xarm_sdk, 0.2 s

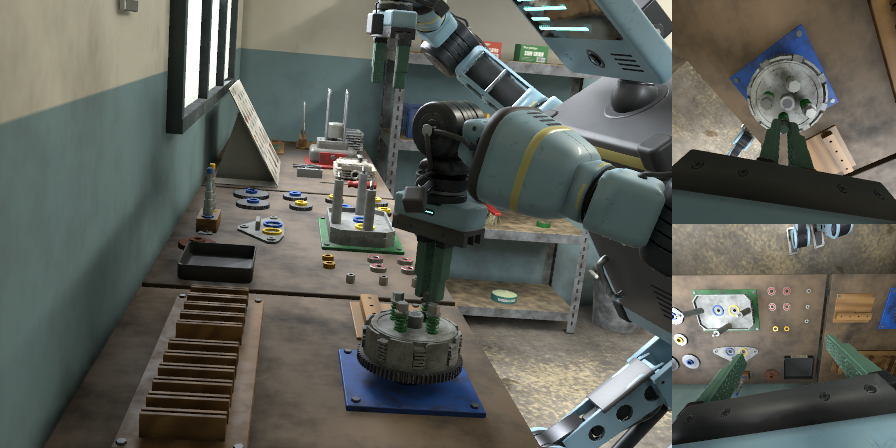R 458 -295 362, 0 0 -100, 0 100 0, 110. L 544 184 125, 0 -1 -100, 52 -86 1, 12. Base. Camera 946 1064 434, -28 -93 -24, -96 27 8
right.set_servo_cartesian([458.0, -295.2, 362.0, 180.0, 0.0, 180.0])
right.set_gripper_position(850)
left.set_servo_cartesian([544.5, 184.3, 124.8, 179.3, 0.4, 31.2])
left.set_gripper_position(90)
base.move(0.0, 0.0, 0.0)

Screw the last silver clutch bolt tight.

right.set_servo_cartesian([457.9, -295.2, 362.0, 180.0, 0.0, 180.0])
left.set_servo_cartesian([544.7, 184.1, 125.0, 179.3, 0.4, 33.7])
left.set_gripper_position(183)
